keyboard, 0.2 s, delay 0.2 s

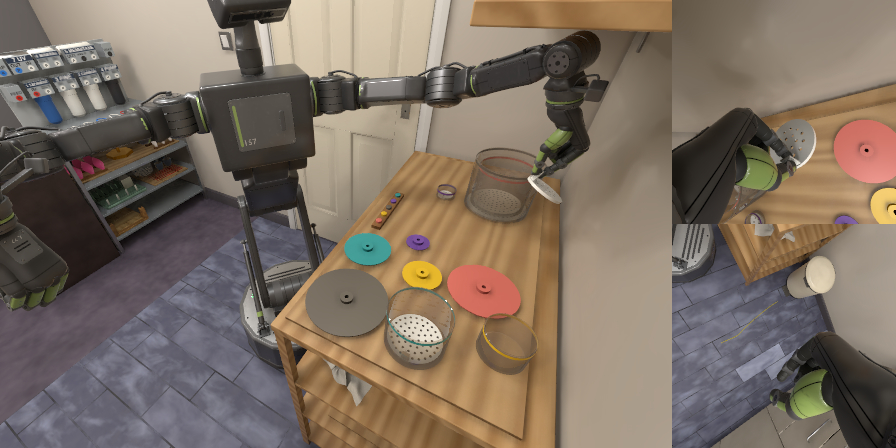R -503 383 317, -60 80 -7, 80 59 -14, 4, tips 16 33 124, 16 60 125, 7 44 74, -10 40 66, -22 39 59. L 434 337 593, -37 93 5, -92 -38 12, 0, tips 15 -40 124, 16 -53 126, 7 -45 64, -10 -42 57, -22 -41 52. Base. Camera 635, -2 62 78, 100 3 0

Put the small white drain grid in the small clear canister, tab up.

R> a3 f3 s4 x1 L> a3 s4 B 28 -22 -5.0
